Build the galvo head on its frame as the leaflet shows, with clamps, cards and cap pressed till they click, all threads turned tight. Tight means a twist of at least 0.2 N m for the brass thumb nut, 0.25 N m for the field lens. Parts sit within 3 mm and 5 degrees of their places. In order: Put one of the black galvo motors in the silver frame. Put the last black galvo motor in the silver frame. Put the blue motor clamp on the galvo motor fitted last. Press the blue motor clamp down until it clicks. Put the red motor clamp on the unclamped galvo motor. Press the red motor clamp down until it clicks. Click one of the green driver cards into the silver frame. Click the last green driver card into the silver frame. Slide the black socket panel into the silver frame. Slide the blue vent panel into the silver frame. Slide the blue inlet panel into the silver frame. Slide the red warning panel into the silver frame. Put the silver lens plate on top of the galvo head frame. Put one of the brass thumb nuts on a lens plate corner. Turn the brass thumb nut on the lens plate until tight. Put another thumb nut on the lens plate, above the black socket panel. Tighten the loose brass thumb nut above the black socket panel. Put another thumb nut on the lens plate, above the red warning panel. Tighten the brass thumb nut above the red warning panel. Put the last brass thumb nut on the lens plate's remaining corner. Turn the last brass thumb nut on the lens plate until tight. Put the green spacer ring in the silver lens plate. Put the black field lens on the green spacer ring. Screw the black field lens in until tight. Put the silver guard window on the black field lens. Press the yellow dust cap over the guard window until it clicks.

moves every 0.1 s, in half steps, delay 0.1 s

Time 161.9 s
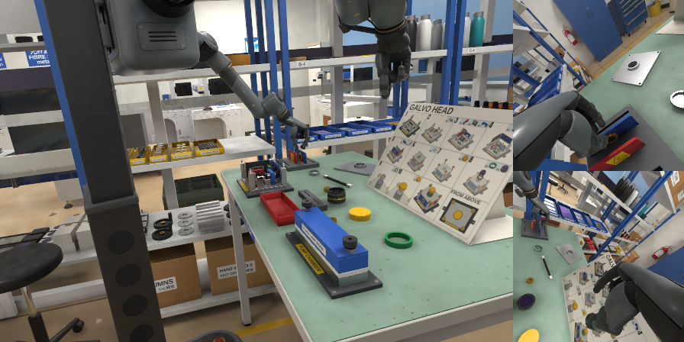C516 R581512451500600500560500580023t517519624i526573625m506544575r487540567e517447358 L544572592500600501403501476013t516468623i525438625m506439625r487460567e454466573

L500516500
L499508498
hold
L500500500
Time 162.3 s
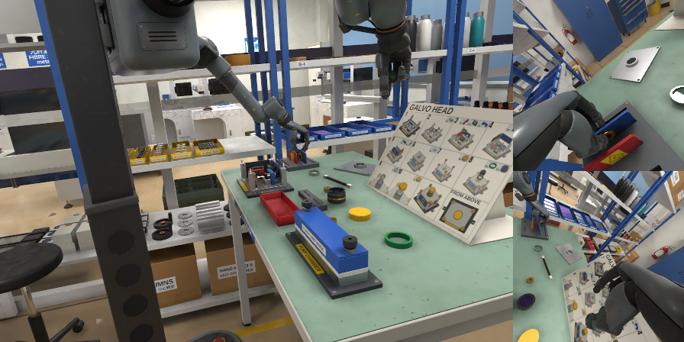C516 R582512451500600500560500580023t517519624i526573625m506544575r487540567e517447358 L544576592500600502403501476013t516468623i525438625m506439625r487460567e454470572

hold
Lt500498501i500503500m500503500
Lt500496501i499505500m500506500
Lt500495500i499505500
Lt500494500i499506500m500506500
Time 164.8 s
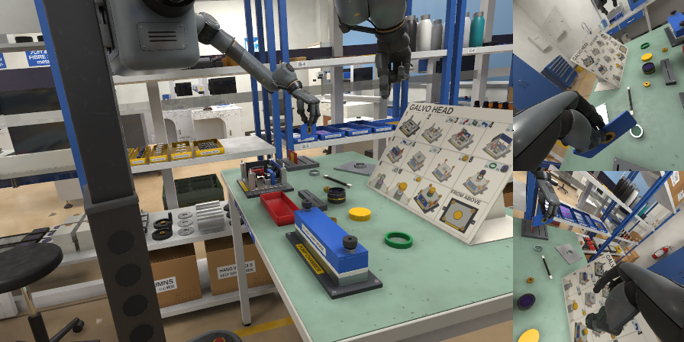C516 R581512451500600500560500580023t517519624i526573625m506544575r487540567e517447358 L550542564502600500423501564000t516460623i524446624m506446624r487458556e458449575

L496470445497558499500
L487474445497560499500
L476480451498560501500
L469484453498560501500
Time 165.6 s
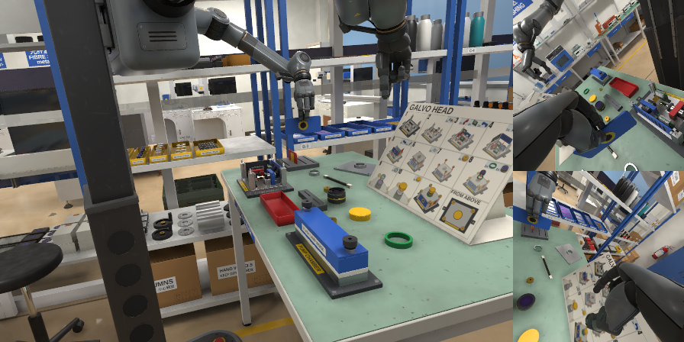C516 R582512451500600500560500580023t517519624i526573625m506544575r487540567e517447358 L540535542500600498501502600000t516460623i524446624m506446624r487458556e468447568

L423510469498560501500
L418514471498560501500e501484502
L414516472498560501500e499480503
L412516473498560501500e498482501
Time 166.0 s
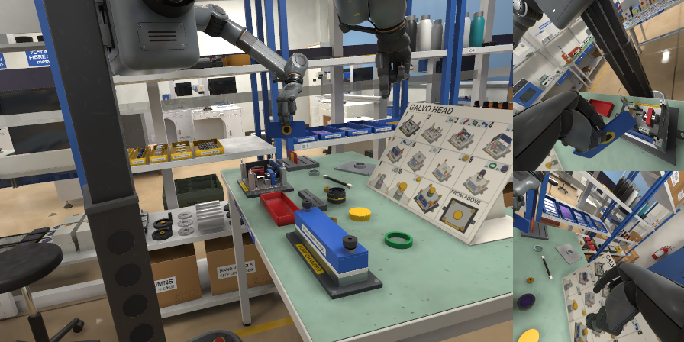C516 R582512451500600500560500580023t517519624i526573625m506544575r487540567e517447358 L524537536499600497544503590000t516460623i524446624m506446624r487458556e467444569

L412516473499560503500
L414516472499558503500
L411516471498560501500
L415516474500558500500
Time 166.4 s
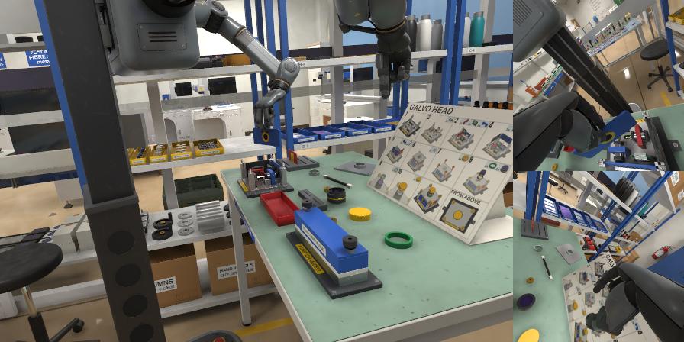C516 R582512451500600500560500580023t517519624i526573625m506544575r487540567e517447358 L505541529497600497579504562000t516460623i524446624m506446624r487458556e467441569

L416520474501556502500
L423526476499552503500
L447544483498538501500e520516483
L470558490500520500500e522528483
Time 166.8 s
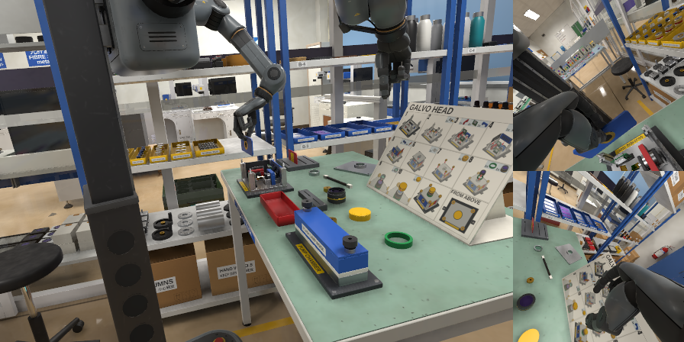C516 R581512451500600500560500580023t517519624i526573625m506544575r487540567e517447358 L488547524496600498597504526000t516460623i524446624m506446624r487458556e469439567

L488540495500508500500
L497516499
hold
hold
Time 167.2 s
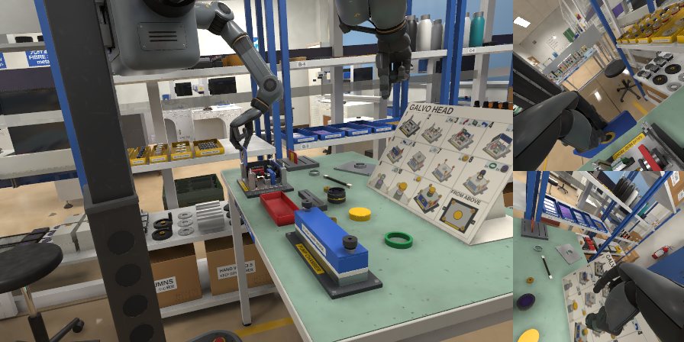C516 R582512451500600500560500580023t517519624i526573625m506544575r487540567e517447358 L486554523496600499598504520000t516460623i524446624m506446624r487458556e472443564

hold
hold
L503504503
L506512505501498497500
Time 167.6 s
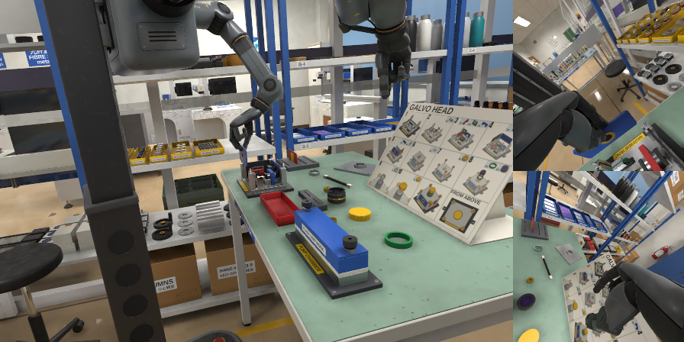C516 R581512451500600500560500580023t517519624i526573625m506544575r487540567e517447358 L486554523496600499598504520000t516460623i524446624m506446624r487458556e472444564

L506518505503498497500
L506520506505498494500
L503516503
L500508500
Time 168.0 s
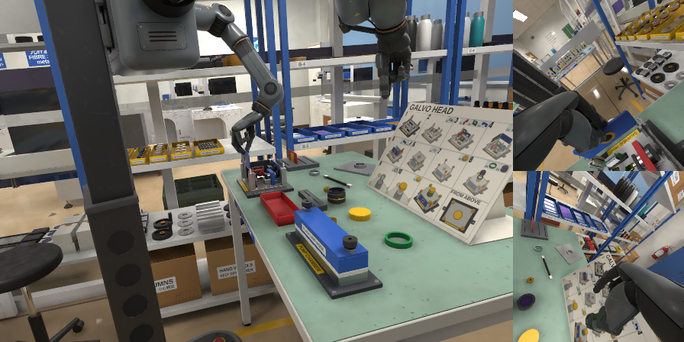C516 R582512451500600500560500580023t517519624i526573625m506544575r487540567e517447358 L488558525499600501598501521000t516460623i524446624m506446624r487458556e472445564

L500504500
L500502500
L500502500
L503500501
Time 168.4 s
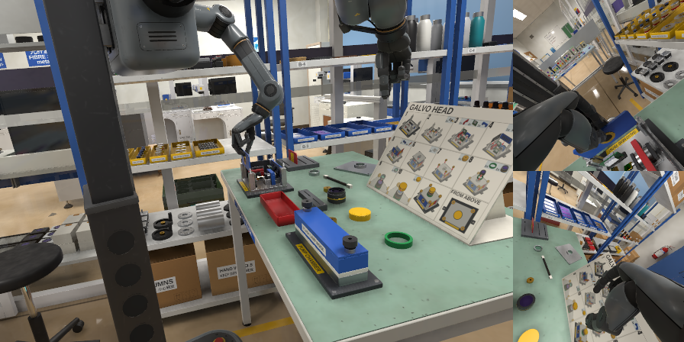C516 R582512451500600500560500580023t517519624i526573625m506544575r487540567e517447358 L487559524499600501598501521000t516460623i524446624m506446624r487458556e473446564

L503500501
hold
L500502500
L498502501
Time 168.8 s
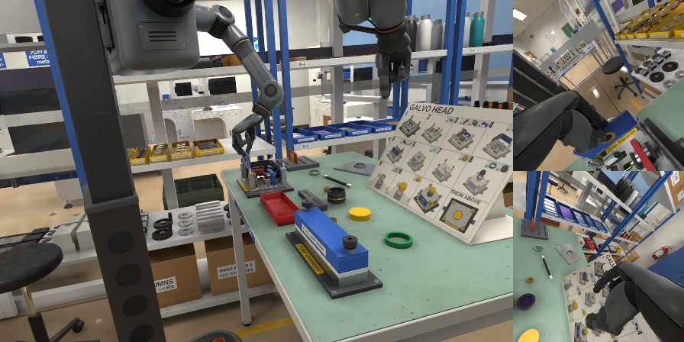C516 R582512451500600500560500580023t517519624i526573625m506544575r487540567e517447358 L488559525499600501598501521000t516460623i524446624m506446624r487458556e473447563

L496502501
L499502503
L500502500
L499502498
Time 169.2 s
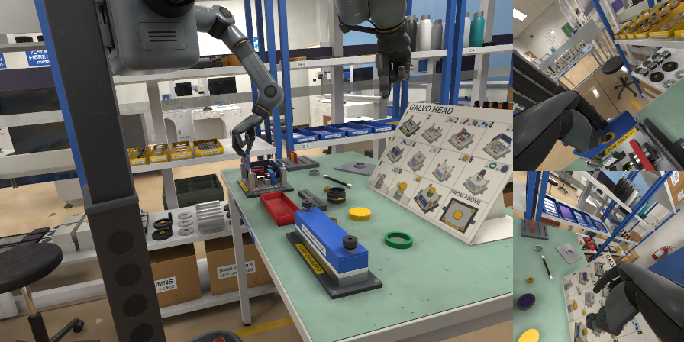C516 R582512451500600500560500580023t517519624i526573625m506544575r487540567e517447358 L488560525499600501598500521000t516460623i524446624m506446624r487458556e473447564

L501502496
hold
L499500498
hold
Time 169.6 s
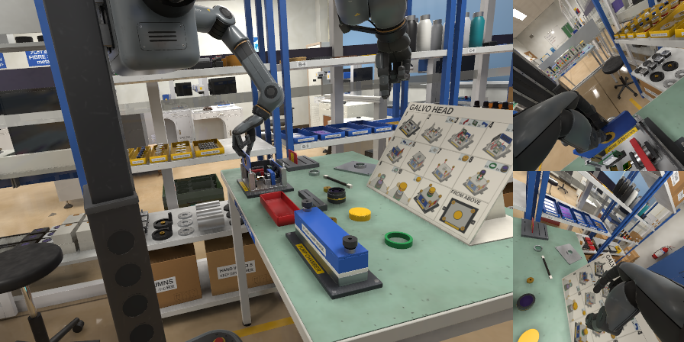C516 R582512451500600500560500580023t517519624i526573625m506544575r487540567e517447358 L488560524499600501598500521000t516460623i524446624m506446624r487458556e473447563

L498502501
L499504503
hold
L500502500
hold
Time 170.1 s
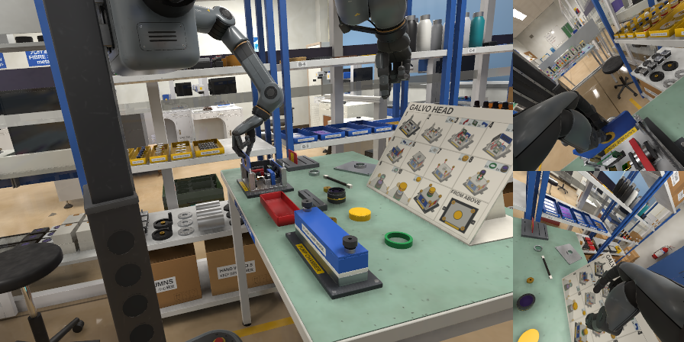C516 R582512451500600500560500580023t517519624i526573625m506544575r487540567e517447358 L488561525499600501598501521000t516460623i524446624m506446624r487458556e473448563

hold
L500502500
L500506500
L498508501
L498508501
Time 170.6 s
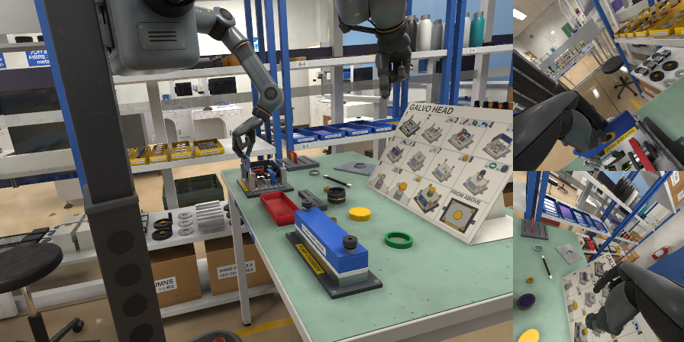C516 R582512451500600500560500580023t517519624i526573625m506544575r487540567e517447358 L488562525499600501598501521000t516460623i524446624m506446624r487458556e473449563

hold
L500502500
hold
hold
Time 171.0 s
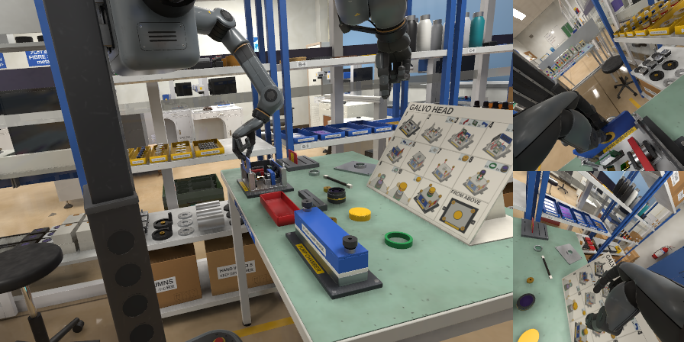C516 R582512451500600500560500580023t517519624i526573625m506544575r487540567e517447358 L487563525499600501598500521000t516460623i524446624m506446624r487458556e473450563

L500508500
L500520500
L498536501
L498546501
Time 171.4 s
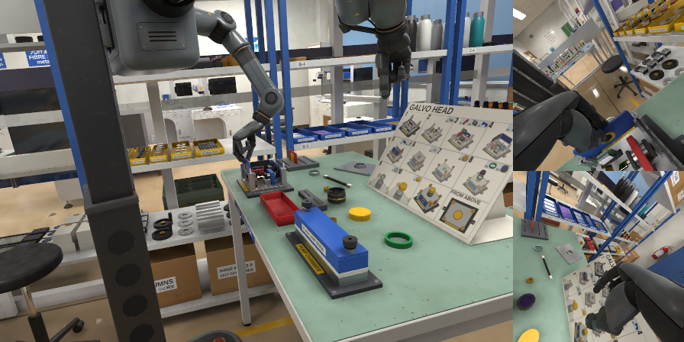C516 R581512451500600500560500580023t517519624i526573625m506544575r487540567e517447358 L488566525499600501598501521000t516460623i524446624m506446624r487458556e473451562

L500540500
L500526500t506471485r500499500
L498512501
hold
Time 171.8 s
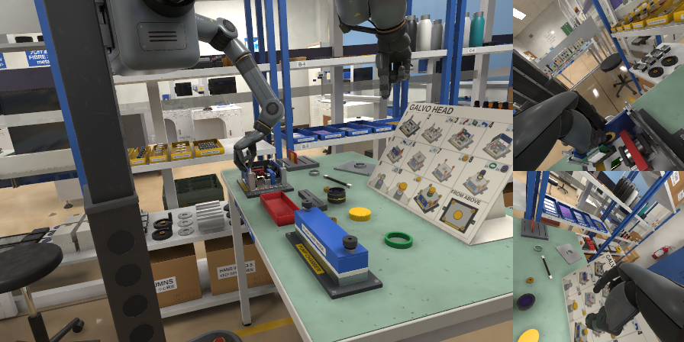C516 R582512451500600500560500580023t517519624i526573625m506544575r487540567e517447358 L488573525499600501598501521000t516460623i524446624m506446624r486457556e474458560

hold
Lt504477490i499511495m500512494
L500498500t501492497i500504498m500504498
L500496500t500501500i500499500m500499500
Lt500501500i500499500m500499500
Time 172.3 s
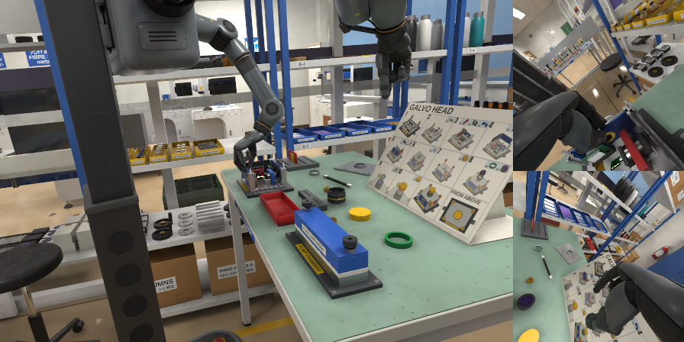C516 R582512451500600500560500580023t517519624i526573625m506544575r487540567e517447358 L488573525499600501598501521000t516461623i524445624m506446624r486457556e474458560

Lt500501500i500498500m500498500
L500496500t500501500i500498500m500498500
L500490500t500504500i500495500m500495500r500501502
L500482500t501505500r500501505
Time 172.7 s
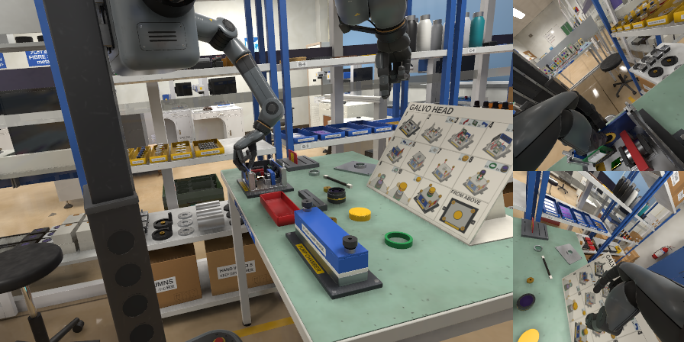C516 R582512451500600500560500580023t517519624i526573625m506544575r487540567e517447358 L487573525499600501598501521004t516464623i524443624m506443625r486457556e474458560

L500468500t501504500r500501505
L498460501t500502500m500498500r500501505
L498470501r500501505
Lr500501504
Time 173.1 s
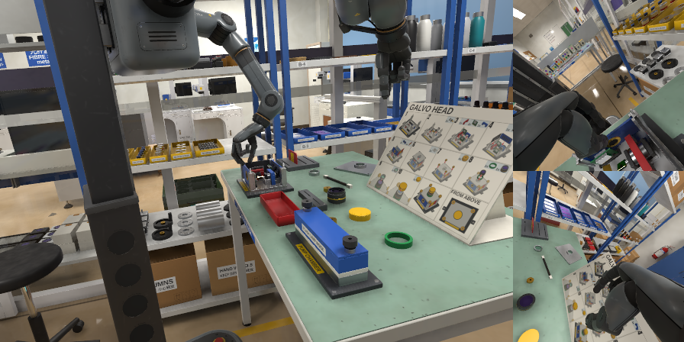C516 R582512451500600500560500580023t517519624i526573625m506544575r487540567e517447358 L487566525500600501598500521012t517468623i525439624m506439625r487459562e473453562

Lr500501503
hold
L503496501500498500500r500500501
L509476503500492500500r500500501
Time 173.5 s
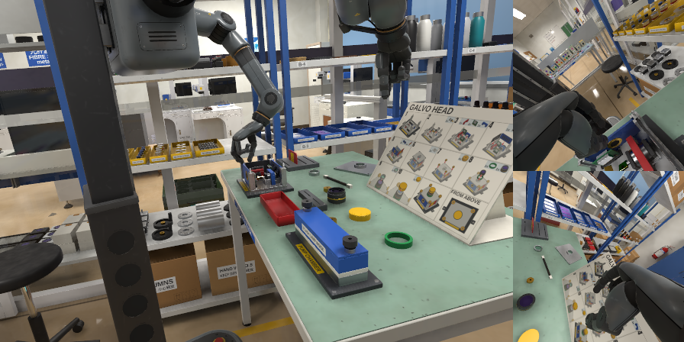C516 R582512451500600500560500580023t517519624i526573625m506544575r487540567e517447358 L487565525499600501598501521013t517468623i525439624m506439625r487460566e473452562

L518458505497480499500
L534466508497464499500
L546486515500450500500
L553498517501444502500e486510510
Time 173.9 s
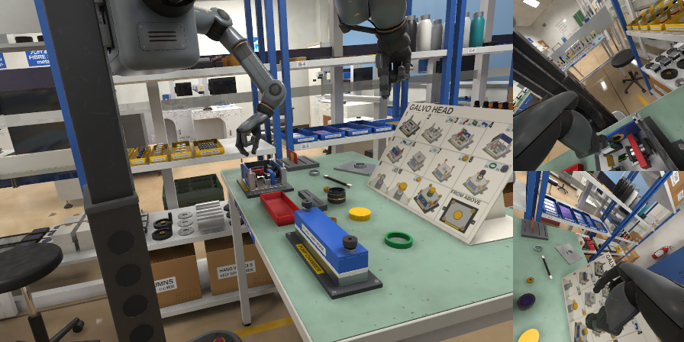C516 R581512451500600500560500580023t517519624i526573625m506544575r487540567e517447358 L492559526500600500593500536013t517468623i525439624m506439625r487460567e470448566

L555498516500442500500
L557498516502442499500
L555498516502442499500
L555498514499442498500
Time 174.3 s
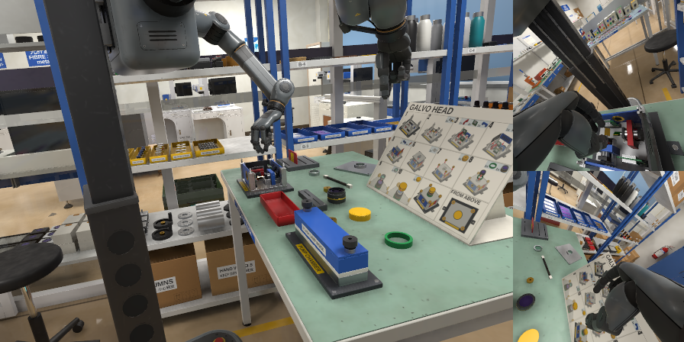C516 R582512451500600500560500580023t517519624i526573625m506544575r487540567e517447358 L505558530499600501566500575013t517468623i525439624m506439625r487460567e467451568

L553498515499442498500
L553498517502442499500
L553498517502442499500
L555498516502442499500
